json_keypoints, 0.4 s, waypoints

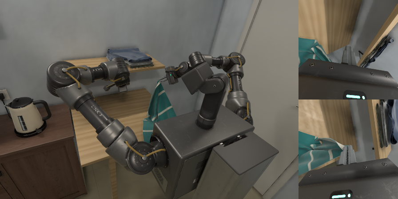R 591 -134 1139, 69 37 -62, 67 0 74, 3. L 589 148 1138, 72 -24 -65, 67 0 74, 0. Base. Camera -255 422 1623, 73 -41 -54, -45 -89 7
{"right": {"points": [508.4, -178.6, 1214.1, 583.2, -134.4, 1130.6, 598.9, -134.4, 1147.8]}, "left": {"points": [503.4, 176.9, 1216.5, 596.0, 147.7, 1145.3, 582.5, 147.8, 1130.5]}, "base": [0.0, 0.0, 0.000]}

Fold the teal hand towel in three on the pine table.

{"right": {"points": [507.1, -178.4, 1214.8, 583.3, -134.1, 1132.7, 596.6, -134.1, 1147.5]}, "left": {"points": [502.4, 176.7, 1217.0, 595.1, 147.5, 1145.9, 581.6, 147.5, 1131.1]}, "base": [-0.1, 0.0, 0.000]}
